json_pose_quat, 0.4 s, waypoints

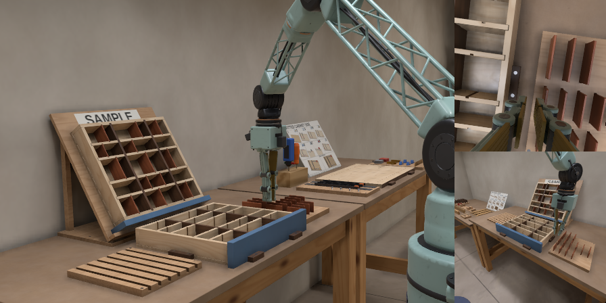R 774 -474 98, 0 2 -100, 3 -100 -2, 15. Camera -177 1108 477, 58 -81 -12, -82 -58 -2
{"arm": {"position": [0.774, -0.474, 0.098], "rotation": [0.008, -1.000, -0.013, 0.001], "gripper": 0.015}}

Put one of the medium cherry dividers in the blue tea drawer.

{"arm": {"position": [0.771, -0.501, 0.092], "rotation": [0.000, -1.000, -0.010, -0.001]}}
